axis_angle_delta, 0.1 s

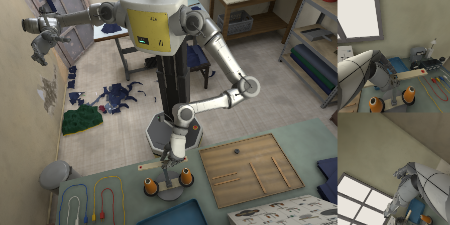R 532 -182 700, 23 97 8, 97 -22 -5, 104, tips 9 -10 133, 25 112 135, 7 113 135, -11 113 131. L 670 276 302, 36 -45 -82, -80 -60 -3, 8, tips 16 -33 134, 19 -65 135, 7 -48 68, -11 -46 61. Base. Camera 965 495 1104, -54 -29 -79, -37 92 -9

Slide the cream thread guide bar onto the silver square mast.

right position: 0.0 0.0 0.0
left position: 0.0 0.0 0.0; gripper: 0.0; thumb: 0.1 -2.1 -0.7; index: 0.1 1.9 -0.7; middle: 0.0 0.0 0.0; ring: 0.0 0.1 0.0
base: 0.0 0.0 0.0
